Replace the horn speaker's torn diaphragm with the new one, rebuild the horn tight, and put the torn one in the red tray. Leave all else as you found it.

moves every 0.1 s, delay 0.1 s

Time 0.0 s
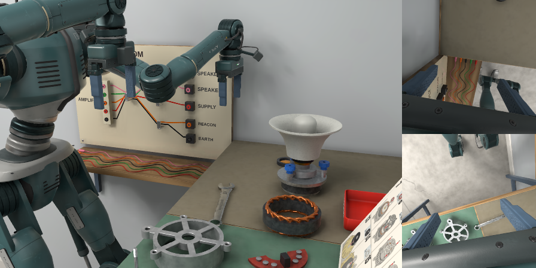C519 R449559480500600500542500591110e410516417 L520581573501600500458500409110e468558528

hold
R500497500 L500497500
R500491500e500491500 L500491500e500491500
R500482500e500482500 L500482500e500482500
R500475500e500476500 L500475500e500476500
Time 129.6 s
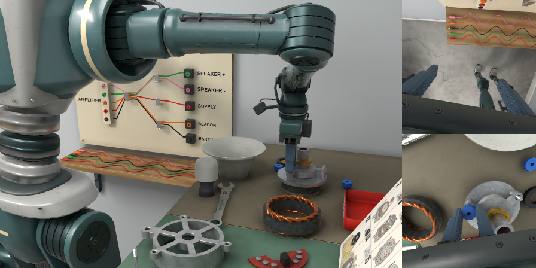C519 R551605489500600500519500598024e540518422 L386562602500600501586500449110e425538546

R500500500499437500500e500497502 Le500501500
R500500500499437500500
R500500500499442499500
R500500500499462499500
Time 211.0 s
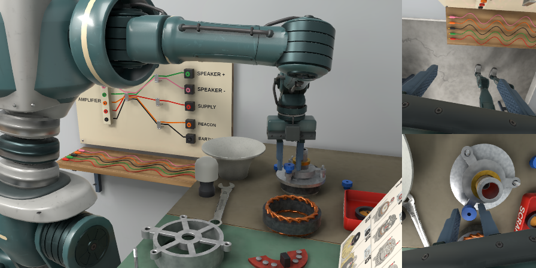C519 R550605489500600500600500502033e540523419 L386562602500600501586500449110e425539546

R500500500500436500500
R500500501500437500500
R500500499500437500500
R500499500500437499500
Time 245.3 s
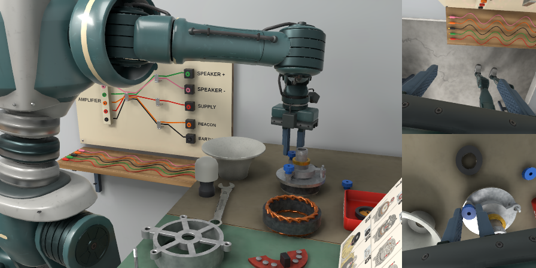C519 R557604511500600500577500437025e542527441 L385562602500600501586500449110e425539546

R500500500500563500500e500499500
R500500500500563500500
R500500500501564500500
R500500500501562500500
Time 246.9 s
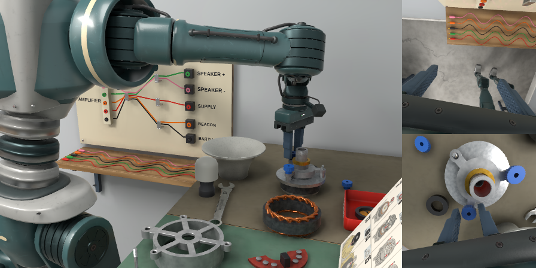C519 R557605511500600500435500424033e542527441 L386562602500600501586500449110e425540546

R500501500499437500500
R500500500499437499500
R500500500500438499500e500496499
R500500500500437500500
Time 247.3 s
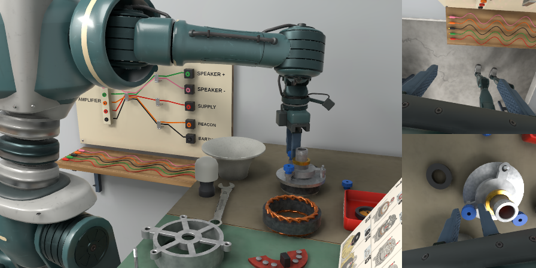C519 R557605511500600500520500402033e542528441 L386562602500600501586500449110e425540546

R500500501500437500500
R500501500499437500500
R500500500499437500500
R500499500500438500500
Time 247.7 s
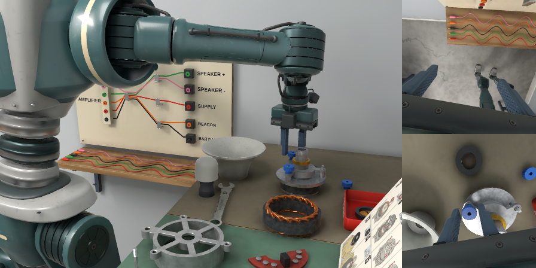C519 R557605511500600500589500455033e542527441 L385562602500600501586500449110e425539546

R500499500500437500500
R500500500500437500500e500498499
R500500500499436500500
R500500500499436500500
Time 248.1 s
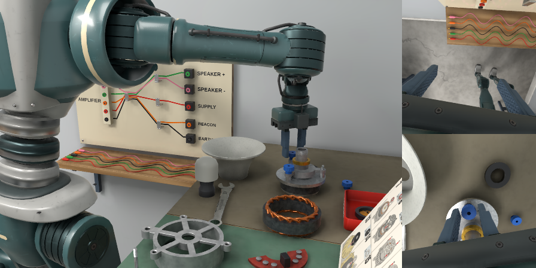C519 R557605511500600500591500541033e542527441 L386562602500600501586500449110e425539546

R500500500500436500500
R500500500500437500500e500498499
R500500500500437500500
R500500500499436500500
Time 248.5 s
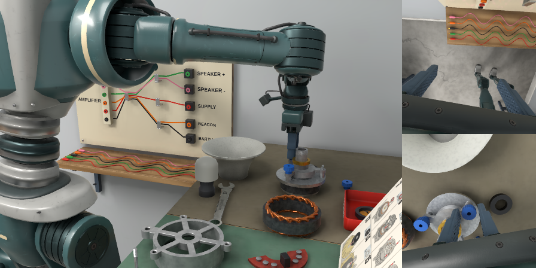C519 R557605511500600500525500597033e542527441 L386562602500600501586500449110e425539546

R500501500499437500500
R500500500500437500500
R500500500500445500488e500498499
R500500500500487499500
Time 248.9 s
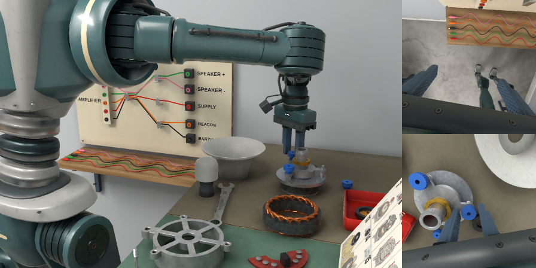C519 R557605511500600500439500579033e542527441 L386562602500600501586500449110e425539546

R500500500500532500500
R500500500500558500500
R500500500500564500500e500497500
R500500500501564500493
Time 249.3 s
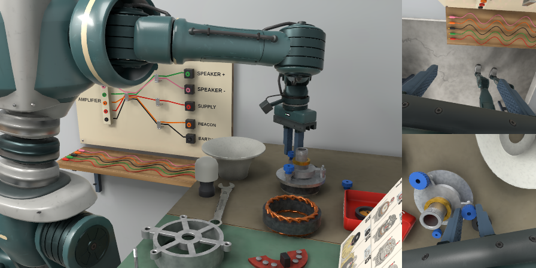C519 R557605511500600500457500590025e542527441 L386562602500600501586500449110e425539546

R500500500501564500504
R500500500501563500500
R500500500501563500500
R500500500501564500500
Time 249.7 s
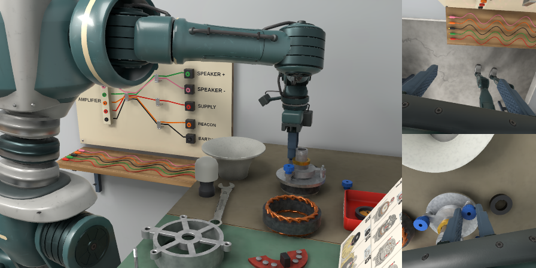C519 R557605511500600500544500590025e542527441 L386562602500600501586500449110e425539546

R500500500501563500500
R500500500501563500500e500497498
R500500500501563500500
R500500500501563500500
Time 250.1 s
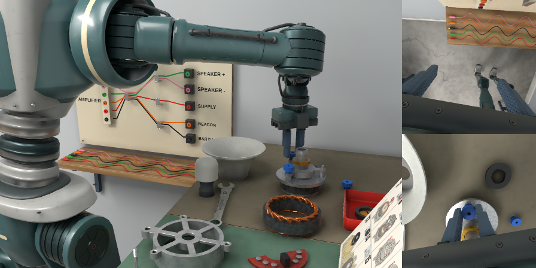C519 R557605511500600500598500521025e542527441 L386562602500600501586500449110e425539546

R500500500500564500500
R500500500500564500500
R500500500500563500500
R500500500500563500500e500498500
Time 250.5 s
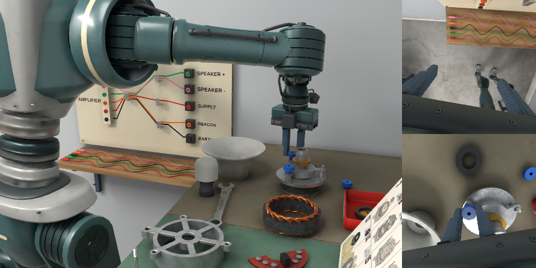C519 R557605511500600500577500436025e542527441 L386562602500600501586500449110e425539546

R500500500500563500500
R500500500501564500500
R500500500501563500500
R500500500501563500500
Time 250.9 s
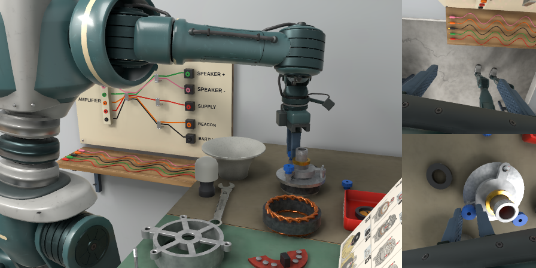C519 R557605511500600500498500400025e542527441 L385562602500600501586500449110e425539546

R500500500501563500500
R500500500501563500500e500499499
R500500500501559500500
R500500500500539500500
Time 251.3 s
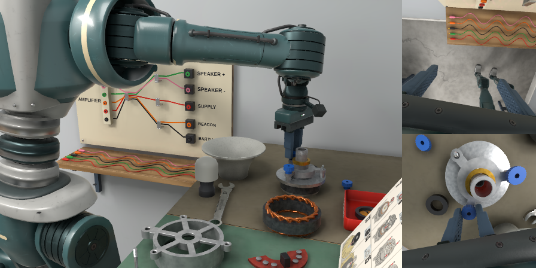C519 R557605511500600500421500439025e542528441 L386562602500600501586500449110e425539546

hold
R500500500500503500500
hold
R500500500500496500510
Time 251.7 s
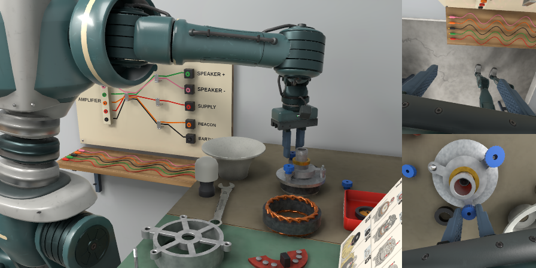C519 R557605511500600500405500469025e542528441 L386562602500600501586500449110e425539546

R500500500500475500508
R500500500500452500500
R500500500500440500500e500498499
R500500500500437500500
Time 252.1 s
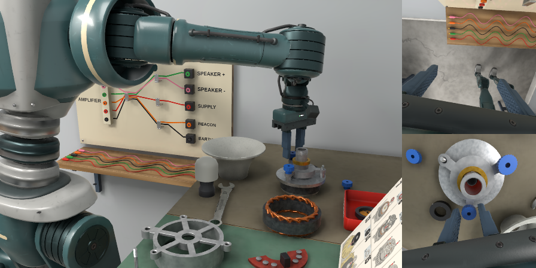C519 R557605511500600500420500440033e542528441 L386562602500600501586500449110e425539546

R500500500500437500500
R500500500499437500500
R500500500500437499500e501497502
R500500501500437500500
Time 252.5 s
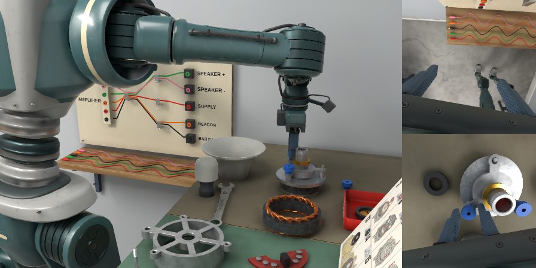C519 R557605511500600500497500400033e542528441 L386562602500600501586500449110e425539546

R500500500500437500500
R500499500500436500500
R500500499500437499500
R500500500499437499500
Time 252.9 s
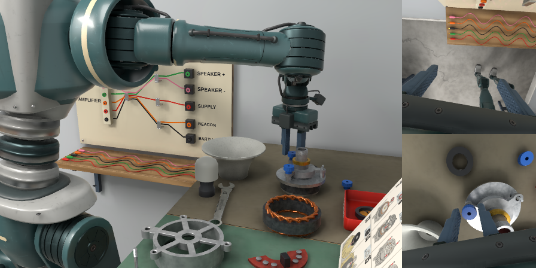C519 R557605511500600500577500436033e542527441 L386562602500600501586500449110e425540546

R500501500499437500500
R500500501499436500500e500497502
R500500500500437500500
R500500500500437500500
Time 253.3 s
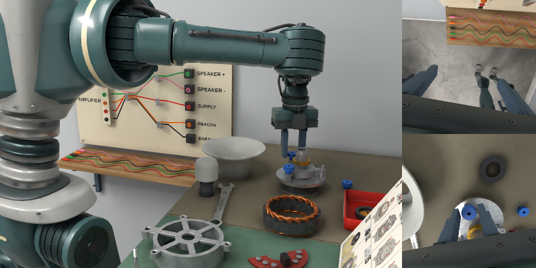C519 R557605511500600500598500520033e542527441 L385562602500600501586500449110e425540546

R500501499500437500500
R500500500499438500500
R500500500499437500500
R500500500500436500500e500497500
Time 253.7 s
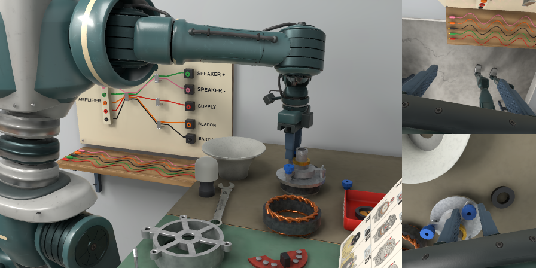C519 R557605511500600500546500589033e542527441 L386562602500600501586500449110e425539546

R500500500500436500500
R500499500500437500500
R500500500499437500500
R500500500499445500488
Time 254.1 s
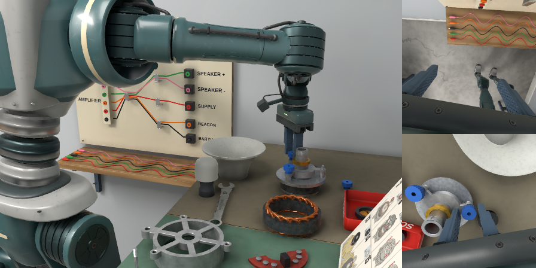C519 R557605511500600500459500591033e542527441 L385562602500600501586500449110e425539546

R500500500500487500500
R500500500500532500500
R500500500501557500500e501497502
R500500500501563500500
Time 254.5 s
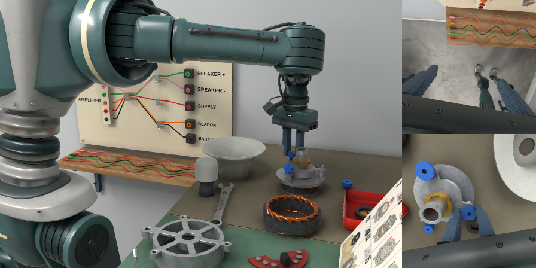C519 R557605511500600500439500579025e542527441 L386562602500600501586500449110e425539546

R500500500500563500493
R500500500500564500504
R500500500501563500500
R500500500501564500500
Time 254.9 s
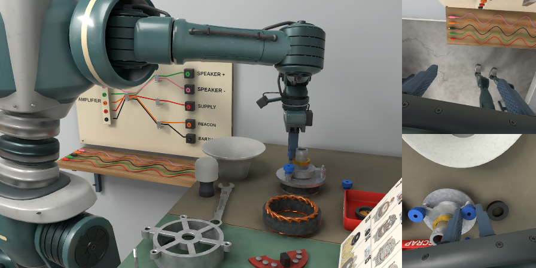C519 R557605511500600500523500597025e542527441 L386562602500600501586500449110e425540546

R500500500501563500500
R500500500501563500500e500497499
R500500500501563500500
R500500500501563500500
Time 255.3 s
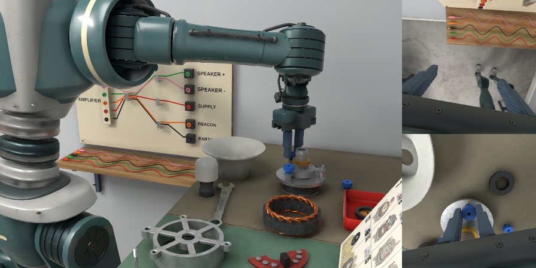C519 R557605511500600500591500542025e542527441 L386562602500600501586500449110e425539546

R500500500500563500500
R500500499500563500500
R500500500500563500500
R500500500501563500500
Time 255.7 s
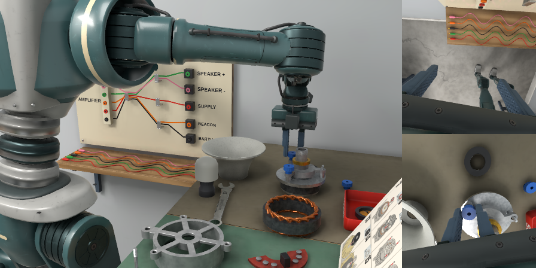C519 R557605511500600500589500455025e542527441 L386562602500600501586500449110e425539546

R500500500501564500500e500499499
R500500500501564500500
R500500500500563501500
R499500500501564501500
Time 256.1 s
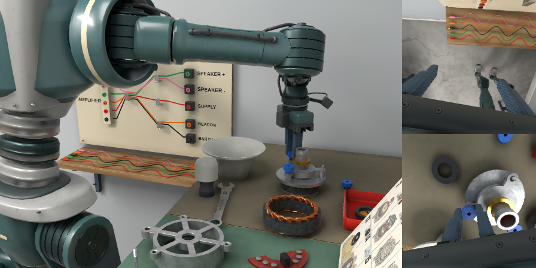C519 R557605511501600500521500402025e542527441 L385562602500600501586500449110e425539546

R499500500501563500500e500498499
R500500500501564500500
R500500500501563500500
R500500500501559500500
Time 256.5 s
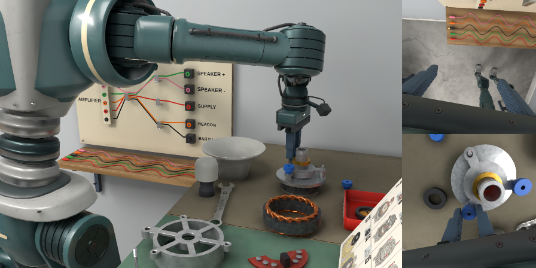C519 R557605511500600500436500423025e542527441 L386562602500600501586500449110e425539546

R500500500500538500500
R500500500500515500500
hold
hold
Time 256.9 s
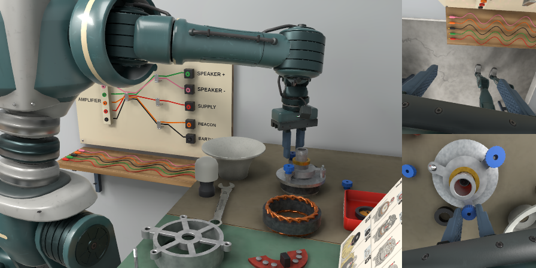C519 R557605511500600500405500469025e542528441 L386562602500600501586500449110e425539546

R500500500500475500510
R500500500500450500508
R500500500500438500500e500497499
R500500500500436500500
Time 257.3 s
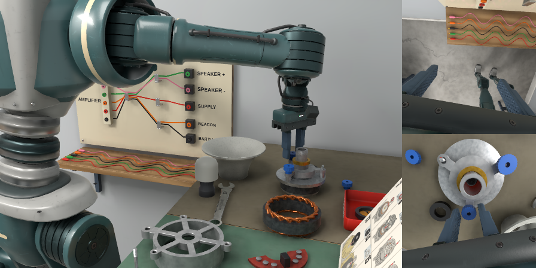C519 R557605511500600500420500440033e542528441 L386562602500600501586500449110e425539546

R500500501500437500500
R500500500499437500500
R500500500500436499500
R500500500500437500500
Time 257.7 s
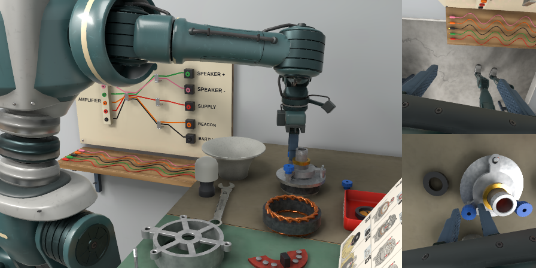C519 R557605511500600500497500400033e542528441 L385562602500600501586500449110e425539546

R500500500500437500500e501496502
R500500500499437500500
R500499500500437500500
R500499500500436500500
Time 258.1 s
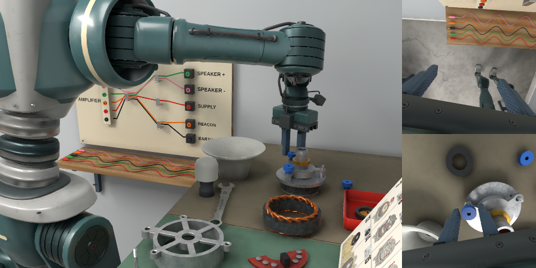C519 R557605511500600500576500435033e542527441 L386562602500600501586500449110e425540546

R500500500500437500500
R500501500499437499500
R500501500500437499500
R500500500500437500500e500497499
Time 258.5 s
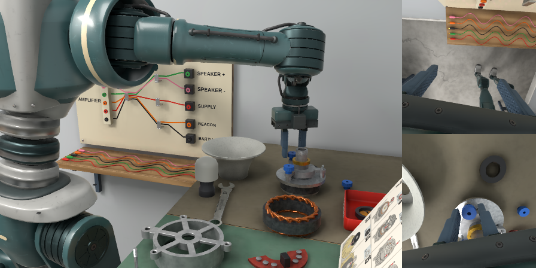C519 R557605511500600500598500520033e542527441 L386562602500600501586500449110e425539546

R500500500499438500500
R500499500499436500500
R500500500499436500500
R500500500500436500500
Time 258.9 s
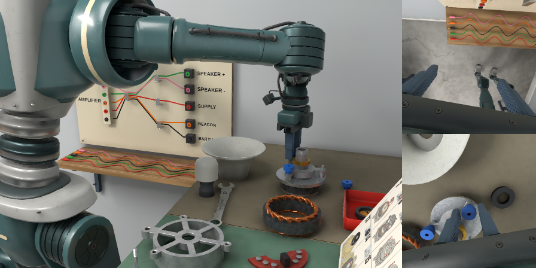C519 R557605511500600500546500589033e542527441 L385562602500600501586500449110e425539546

R500501500500438500500
R500500500499437500500e500496500
R500500500499437500500
R500499500500440500500
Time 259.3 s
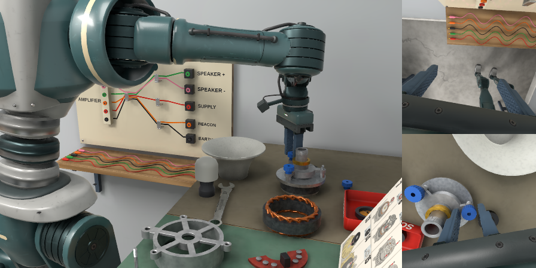C519 R557605511500600500459500591033e542527441 L386562602500600501586500449110e425539546

R500500499500461500500
hold
hold
R500500501500500500500
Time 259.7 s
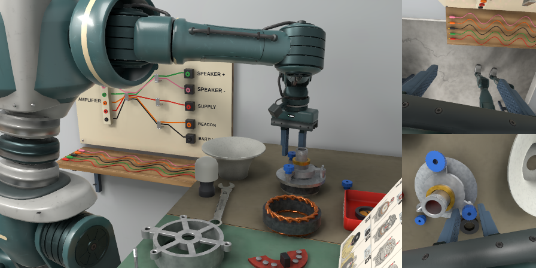C519 R557605511500600500416500555033e542526441 L386562602500600501586500449110e425539546

hold
hold
R500500500500525500488
R500500500500550500500
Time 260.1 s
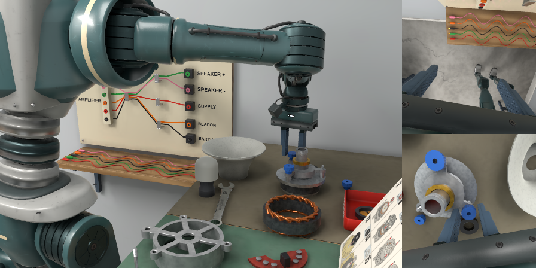C519 R557605511500600500416500554033e542527441 L386562602500600501586500449110e425539546

R500500500500561500500
R500500500500562500500e500499501
R500500500501563500500
R500500500501563500494
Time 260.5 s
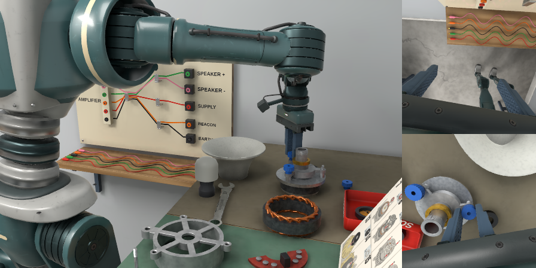C519 R557605511500600500478500598025e542527441 L386562602500600501586500449110e425539546

R500500500501563500500
R500500500501561500500
R500500500501547500500e500499499
R500500500501530500500
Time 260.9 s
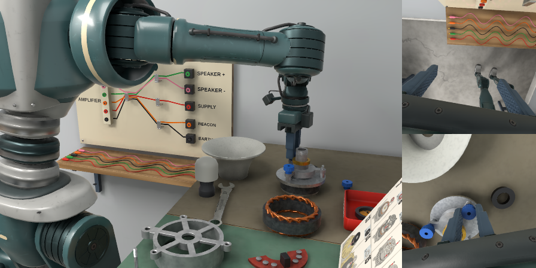C519 R557605511500600499562500578024e542527441 L385562602500600501586500449110e425539546

R500500500501523500500
R500500500501521500500
R500500500501520500500
R500500500501523500500
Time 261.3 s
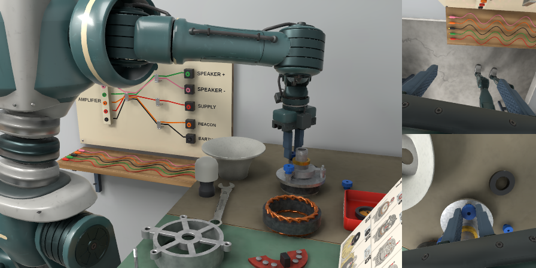C519 R557605511500600499587500549024e542527441 L386562602500600501586500449110e425539546

R500500500501537500500
R500500500501553500500e500499499
R500500500501562500500
R500500500500563500500
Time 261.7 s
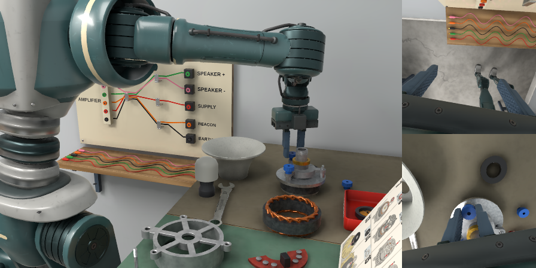C519 R557605511500600500600500500024e542527441 L386562602500600501586500449110e425539546

R500500500500562500500
R500500500500562500500e500499500
R500500500500563500500
R500500500500560500500
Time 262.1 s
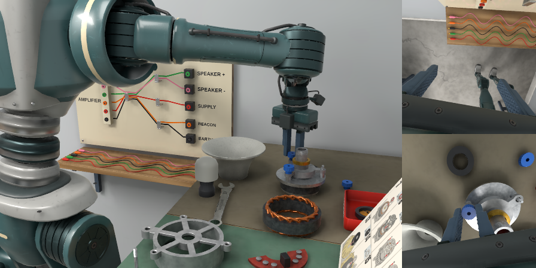C519 R557605511500600500562500422024e542528441 L385562602500600501586500449110e425539546

R500500500500546500500
R500500500500530500500
R500500500500521500500
R500500500500519500500
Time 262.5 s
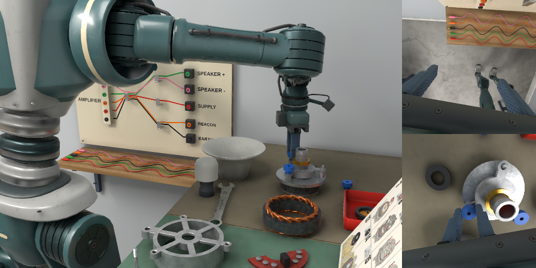C519 R557605511500600500501500400024e542528441 L386562602500600501586500449110e425539546

R500500500501519500500
R500500500501519500500e501496501
R500500500500500500500e500499500
Re500502501
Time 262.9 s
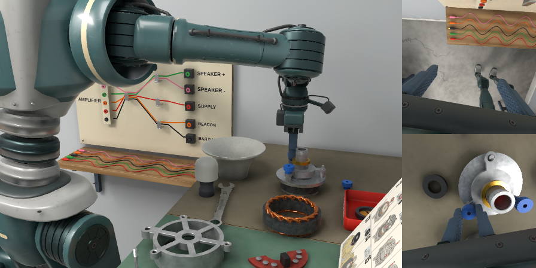C519 R557605511500600500475500403024e542528441 L386562602500600501586500449110e425539546

hold
hold
hold
R500500500500499500511
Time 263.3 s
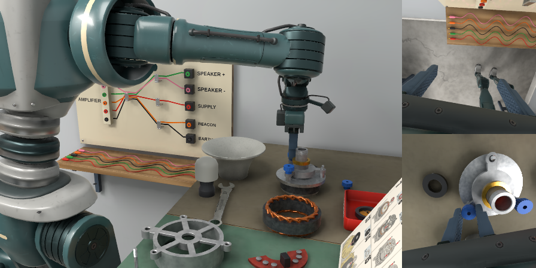C519 R557605511500600500480500402024e542528441 L385562602500600501586500449110e425539546

hold
hold
hold
hold
R500491500500492500500
